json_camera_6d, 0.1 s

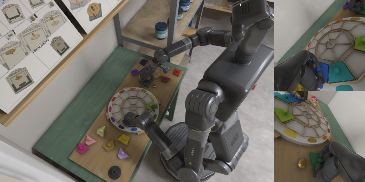R 69 -56 1296, 6 57 82, -92 36 -19, 9, tips 17 29 106, 18 64 108, 6 44 74, -10 40 66, -21 39 60. L -23 190 1108, 5 57 82, 75 52 -41, 3, tips 18 -34 106, 19 -58 108, 7 -45 63, -10 -42 56, -22 -42 51. Base. Camera 1051, -6 -57 -82
{"right": {"position": [0.069, -0.056, 1.296], "rotation": [0.396, 0.737, -0.547, -0.916, 0.355, -0.185], "gripper": 0.009, "thumb": [0.017, 0.029, 0.106], "index": [0.018, 0.064, 0.108], "middle": [0.006, 0.044, 0.074], "ring": [-0.010, 0.040, 0.066], "little": [-0.021, 0.039, 0.060]}, "left": {"position": [-0.023, 0.190, 1.108], "rotation": [0.658, -0.635, 0.405, 0.751, 0.516, -0.412], "gripper": 0.003, "thumb": [0.018, -0.034, 0.106], "index": [0.019, -0.058, 0.108], "middle": [0.007, -0.045, 0.063], "ring": [-0.010, -0.042, 0.056], "little": [-0.022, -0.042, 0.051]}, "base": [0.000, 0.000, 0.000]}

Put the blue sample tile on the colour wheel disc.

{"right": {"position": [0.069, -0.056, 1.296], "rotation": [0.396, 0.737, -0.547, -0.916, 0.355, -0.185], "gripper": 0.006, "thumb": [0.017, 0.031, 0.106], "index": [0.018, 0.059, 0.108], "middle": [0.006, 0.044, 0.073], "ring": [-0.010, 0.040, 0.066], "little": [-0.021, 0.039, 0.060]}, "left": {"position": [-0.022, 0.190, 1.109], "rotation": [0.658, -0.635, 0.405, 0.751, 0.515, -0.413], "gripper": 0.005, "thumb": [0.018, -0.032, 0.106], "index": [0.018, -0.058, 0.108], "middle": [0.007, -0.045, 0.062], "ring": [-0.010, -0.042, 0.057], "little": [-0.022, -0.042, 0.051]}, "base": [0.000, 0.000, 0.000]}
